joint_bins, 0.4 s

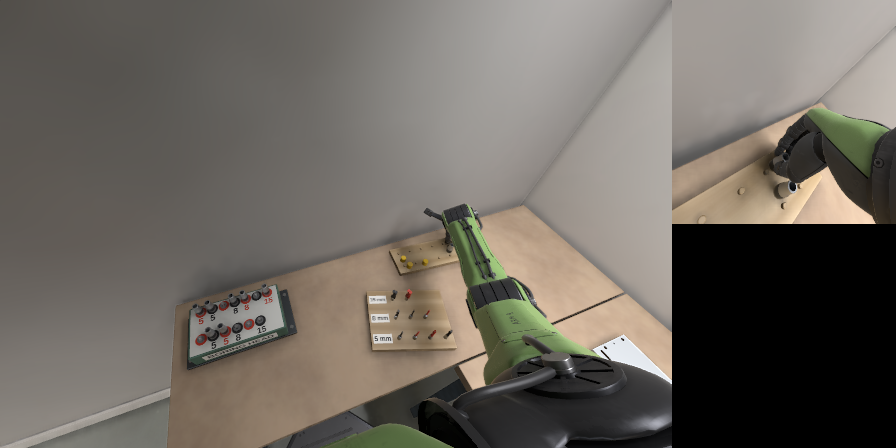R joints 27 34 49 -54 52, 543 -562 50, 1 -3 -100, 48 -88 3, 7, tips 15 37 124, 24 59 126, 7 59 125, -10 40 64. Torso joints 823. Base. Head -17 49. Camera 125 -24 755, 63 -19 -75, -30 -96 0

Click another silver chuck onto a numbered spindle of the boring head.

126 134 161 88 142 0 128 127 128 127 127 127 127 126 127 128 128 125 128 128 128 128 128 128
